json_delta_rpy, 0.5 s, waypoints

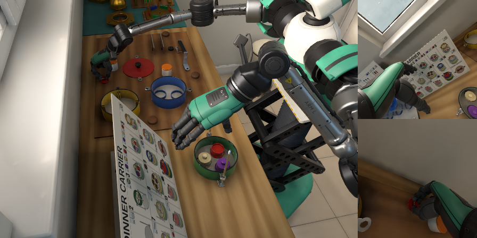R 755 -251 31, 0 2 -100, 96 -28 -1, 8, tips 15 35 124, 24 58 125, 6 58 125, -10 40 64, -21 40 58. L 505 334 315, 0 0 -100, -100 0 0, 96, tips 15 12 123, 21 -106 124, 4 -106 125, -13 -107 122, -28 -104 102. Base. Camera 646 716 802, -15 -66 -74, -98 19 2

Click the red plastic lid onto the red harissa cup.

{"right": {"position": {"x": -0.2, "y": -0.2, "z": 0.6}, "grip": 0.00, "thumb": {"thumb_x": 0.9, "thumb_y": 12.6, "thumb_z": -3.9}, "index": {"index_x": -1.0, "index_y": -7.0, "index_z": -2.0}, "middle": {"middle_x": -0.2, "middle_y": -5.1, "middle_z": -2.2}, "ring": {"ring_x": 0.1, "ring_y": -0.1, "ring_z": -4.9}, "little": {"little_x": 0.6, "little_y": 0.0, "little_z": -3.1}}, "left": {"position": {"x": -0.1, "y": 0.2, "z": -0.1}}, "base": {"forward": -0.1, "left": -0.5, "turn_left": 0.0}}
